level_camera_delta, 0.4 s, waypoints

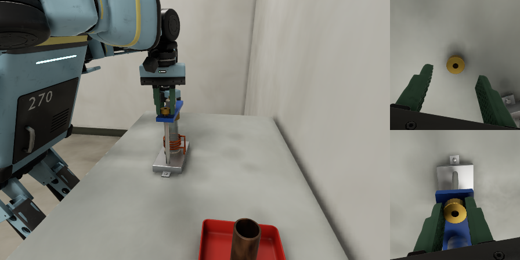R -79 203 574, 1 100 1, -100 1 -5, 26. L -109 334 848, 0 100 1, 75 1 -66, 55. Base. Camera 1251, 0 42 91, 100 -1 0

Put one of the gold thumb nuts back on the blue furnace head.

R500504500500500501512 L500501500500500500500 B500500500
